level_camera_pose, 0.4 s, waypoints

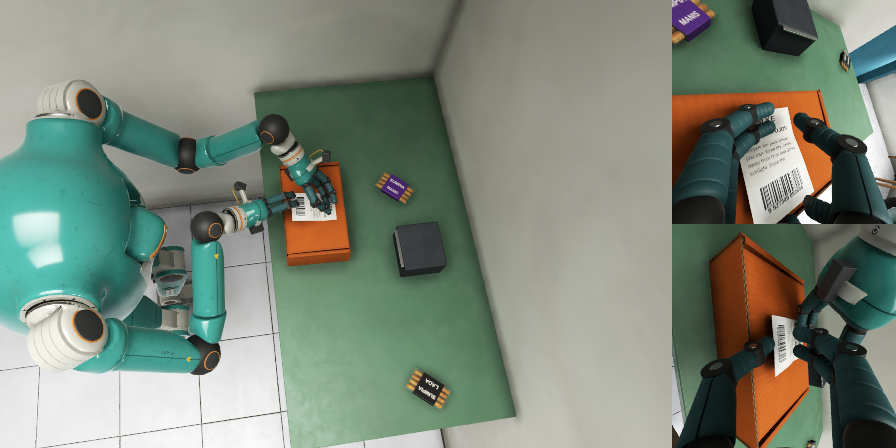R -58 1201 495, 73 50 46, 54 -84 5, 19, tips 0 -19 146, 12 18 146, -12 18 146. L 41 1207 497, 56 63 -53, -18 -53 -83, 20, tips 0 19 146, 12 -18 146, -12 -17 146. Base. Camera 2116, 5 94 35, 100 -5 0
R486800374573550546554416505019t500500500i500500500m500500500 L510802374556563447482447417020t500500500i500500500m500500500 B500500500

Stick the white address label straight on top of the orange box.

R485801374573550546554416505020 L511805375555564447483447417035t500501500i500501500m500469504
